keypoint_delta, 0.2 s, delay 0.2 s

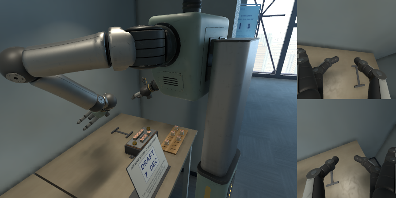R -97 421 1096, -68 58 45, 64 17 75, 39, tips 0 -30 145, 23 101 130, 0 27 147, -23 103 129. L -313 415 837, -53 57 63, 55 -33 76, 39, tips 0 29 145, 23 -101 131, 0 -27 147, -23 -103 129. Base. Camera 1423, -1 37 93, 100 3 0

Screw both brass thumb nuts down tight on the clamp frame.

done
